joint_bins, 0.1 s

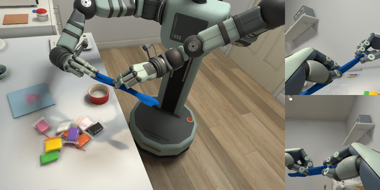R joints 98 47 43 70 -68 -26 -17, 591 -174 263, 5 98 -19, 65 12 75, 3, tips 12 26 106, 21 42 105, 6 43 106, -8 34 53. L joints 129 8 48 105 7 49 -3, 585 -100 251, 50 -63 -59, -78 -3 -63, 0, tips 14 -33 104, 19 -42 105, 5 -40 106, -8 -36 47. Torso joints 610. Camera 950 95 623, -68 -21 -70, -40 91 11

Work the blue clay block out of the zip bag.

128 128 128 128 128 128 128 0 128 128 128 128 128 128 128 128 128 128 128 128 128 128 128 128 128 128 128 0 128 128 128 128 128 128 128 128 128 128 128 128 128
